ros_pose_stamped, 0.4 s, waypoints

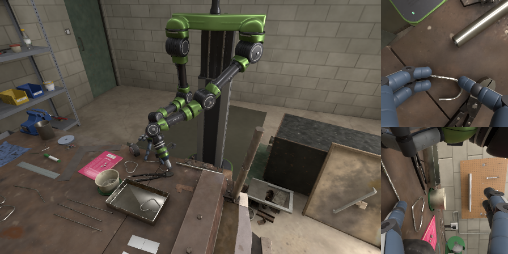R 578 -251 927, 99 14 -5, 5 1 100, 126, tips 0 -75 145, 12 74 147, -12 74 147. L 588 -109 843, -13 9 -99, 64 76 -1, 40, tips 0 29 130, 12 -28 131, -12 -28 131. Camera 1288 271 1628, -79 -27 -55, -32 95 0
right_pose: {position: {x: 0.5781, y: -0.2513, z: 0.9266}, orientation: {x: 0.473, y: 0.548, z: 0.518, w: 0.455}}
right_gripper: {position: 0.1261}
right_thumb: {thumb_x: 0.0000, thumb_y: -0.0749, thumb_z: 0.1453}
right_index: {index_x: 0.0115, index_y: 0.0737, index_z: 0.1467}
right_middle: {middle_x: -0.0115, middle_y: 0.0737, middle_z: 0.1467}
left_pose: {position: {x: 0.5877, y: -0.1088, z: 0.8428}, orientation: {x: -0.342, y: -0.936, z: -0.021, w: 0.079}}
left_gripper: {position: 0.0397}
left_thumb: {thumb_x: 0.0000, thumb_y: 0.0291, thumb_z: 0.1301}
left_index: {index_x: 0.0115, index_y: -0.0275, index_z: 0.1308}
left_middle: {middle_x: -0.0115, middle_y: -0.0277, middle_z: 0.1305}

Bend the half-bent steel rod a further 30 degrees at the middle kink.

right_pose: {position: {x: 0.5745, y: -0.2517, z: 0.9233}, orientation: {x: 0.463, y: 0.542, z: 0.530, w: 0.459}}
right_thumb: {thumb_x: 0.0000, thumb_y: -0.0754, thumb_z: 0.1455}
right_index: {index_x: 0.0115, index_y: 0.0736, index_z: 0.1468}
right_middle: {middle_x: -0.0115, middle_y: 0.0736, middle_z: 0.1468}
left_pose: {position: {x: 0.5823, y: -0.1072, z: 0.8422}, orientation: {x: -0.304, y: -0.949, z: -0.017, w: 0.081}}
left_gripper: {position: 0.0289}
left_thumb: {thumb_x: 0.0000, thumb_y: 0.0221, thumb_z: 0.1277}
left_index: {index_x: 0.0115, index_y: -0.0235, index_z: 0.1298}
left_middle: {middle_x: -0.0115, middle_y: -0.0237, middle_z: 0.1295}
